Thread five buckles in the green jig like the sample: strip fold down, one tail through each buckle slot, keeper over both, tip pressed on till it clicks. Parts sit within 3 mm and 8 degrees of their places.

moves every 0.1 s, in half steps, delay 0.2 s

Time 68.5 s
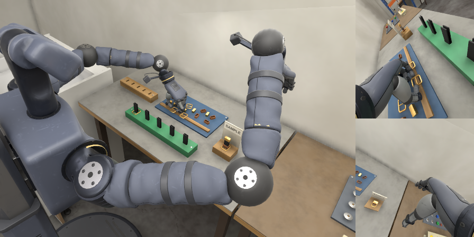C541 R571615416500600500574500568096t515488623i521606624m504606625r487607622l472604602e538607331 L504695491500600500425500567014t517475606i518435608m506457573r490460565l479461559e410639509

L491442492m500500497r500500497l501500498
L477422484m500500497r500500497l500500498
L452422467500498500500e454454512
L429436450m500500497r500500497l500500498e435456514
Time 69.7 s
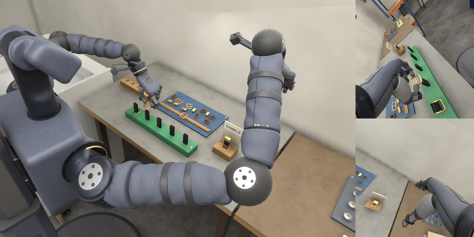C541 R570615416500600500574500568096t515488623i521606624m504606625r487607622l472604602e537607332 L476674471500600501425500566014t518474607i517434609m506456564r490459557l478459552e384627513

L500500500
hold
hold
hold
hold
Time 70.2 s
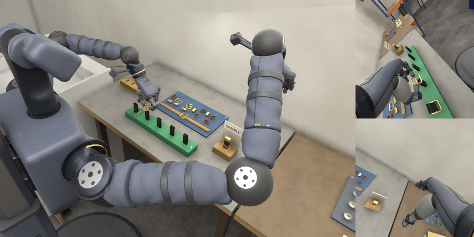C541 R570615416500600500574500568096t515488623i521606624m504606625r487607622l472604602e538607331 L475676471500600500425500566015t518474607i517434609m506455562r490458556l478458551e384627513

L502508501500502500500
L503518500
L501518498500502500500
L500514500
L500512500
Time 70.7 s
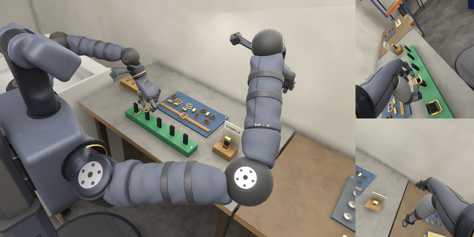C541 R570615416500600500574500568096t515488623i521606624m504606625r487607622l472604602e538607331 L476678471500600500425500566015t518474607i517434609m506455562r490458556l478458551e384628513

L500512500
L498514499
L498520499
L500526500
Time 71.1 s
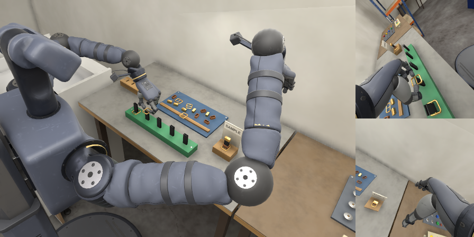C541 R570615416500600500574500568096t515488623i521606624m504606625r487607622l472604602e538607331 L476680471500600500426500567015t518474607i517434609m506455562r490458556l478458551e385629513

L499532502
L499534502
L500532500
L500524500
